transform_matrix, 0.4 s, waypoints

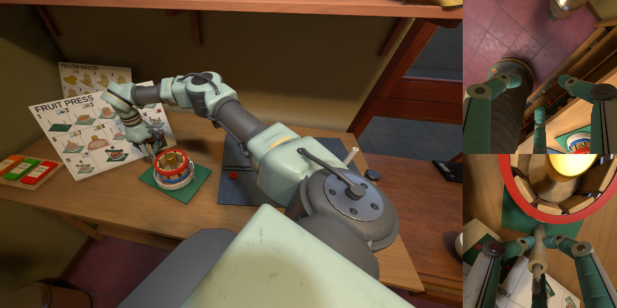R 633 -211 93, -2 -4 -100, 4 100 -4, 14, tips 0 -17 146, 13 7 145, -13 6 145. L 473 296 218, 0 0 -100, 98 18 0, 60, tips 0 38 147, 33 -19 147, -33 -19 146. Base. Head -49 46. Camera 80 -60 583, 45 -53 -72, -76 -65 0
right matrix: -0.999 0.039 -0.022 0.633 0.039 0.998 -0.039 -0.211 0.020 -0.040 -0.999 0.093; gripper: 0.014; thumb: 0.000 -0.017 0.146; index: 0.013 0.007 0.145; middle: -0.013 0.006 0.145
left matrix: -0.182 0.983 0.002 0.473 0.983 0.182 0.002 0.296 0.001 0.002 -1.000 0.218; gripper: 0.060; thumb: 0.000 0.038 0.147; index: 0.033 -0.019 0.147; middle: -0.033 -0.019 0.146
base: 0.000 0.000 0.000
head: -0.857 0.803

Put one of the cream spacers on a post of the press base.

right matrix: -0.999 0.039 -0.022 0.633 0.040 0.998 -0.040 -0.212 0.020 -0.040 -0.999 0.104; gripper: 0.025; thumb: 0.000 -0.024 0.146; index: 0.019 0.010 0.146; middle: -0.019 0.010 0.146
left matrix: -0.182 0.983 0.002 0.472 0.983 0.182 0.002 0.296 0.001 0.002 -1.000 0.218; thumb: 0.000 0.039 0.147
